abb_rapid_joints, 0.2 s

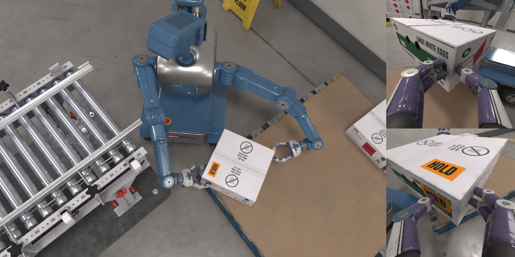R joints 104 -19 49 72 -78 -34, 579 153 404, -30 85 -43, 95 31 -3, 67, tips 0 -38 147, 12 50 146, -12 43 148. L joints 107 68 50 36 -105 -47, 425 518 393, 31 -92 -23, -94 -34 8, 18, tips 0 18 146, 12 -22 147, -12 -14 144. Torso joints 179. Camera 1119 74 2308, -39 0 -92, -8 100 3
T_ROB_R: MoveAbsJ [103.8,-18.8,49.5,72.1,-77.6,-33.9], vmax, fine, tool0;
T_ROB_R: g_MoveTo 67.1;
T_ROB_R: Set_thumb [0.0,-38.0,146.7];
T_ROB_R: Set_index [11.5,49.6,146.5];
T_ROB_R: Set_middle [-11.5,42.9,147.8];
T_ROB_L: MoveAbsJ [106.7,67.7,50.1,36.1,-104.8,-46.5], vmax, fine, tool0;
T_ROB_L: g_MoveTo 18.4;
T_ROB_L: Set_thumb [0.0,17.5,146.4];
T_ROB_L: Set_index [11.5,-21.7,147.2];
T_ROB_L: Set_middle [-11.5,-14.3,144.2];
Set_torso [178.5];

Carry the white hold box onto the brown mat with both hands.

T_ROB_R: MoveAbsJ [105.0,-20.1,50.3,74.0,-77.9,-34.3], vmax, fine, tool0;
T_ROB_R: g_MoveTo 51.7;
T_ROB_R: Set_thumb [0.0,-22.4,145.1];
T_ROB_R: Set_index [11.5,31.7,146.4];
T_ROB_R: Set_middle [-11.5,26.9,147.0];
T_ROB_L: MoveAbsJ [111.6,68.4,53.8,33.2,-102.7,-45.5], vmax, fine, tool0;
T_ROB_L: g_MoveTo 3.6;
T_ROB_L: Set_thumb [0.0,-0.2,140.4];
T_ROB_L: Set_index [11.5,-5.5,142.7];
T_ROB_L: Set_middle [-11.5,-0.1,138.9];
Set_torso [153.3];
